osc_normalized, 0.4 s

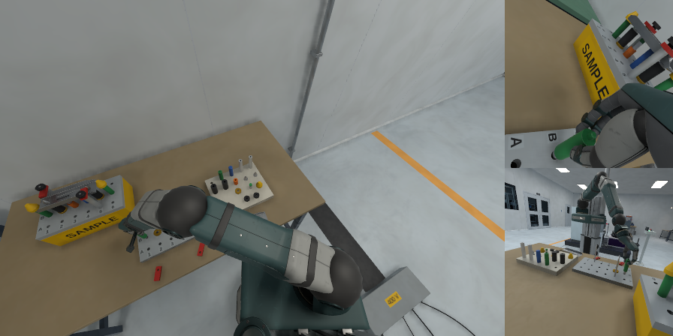R 255 661 100, 0 1 -100, 31 95 1, 14, tips 16 32 124, 24 61 125, 6 60 125. Base. Head 0 54. Camera 13 173 898, 59 0 -81, 0 -100 0

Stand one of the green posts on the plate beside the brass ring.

[-0.001, 0.003, -0.044, 0.000, 0.000, 0.000, 1.00, 0.000, 0.000, 0.000, 0.000, 0.000, 0.000, 0.000, 0.000, 0.000, 0.000, 0.000, 0.000, 0.000, 0.000]
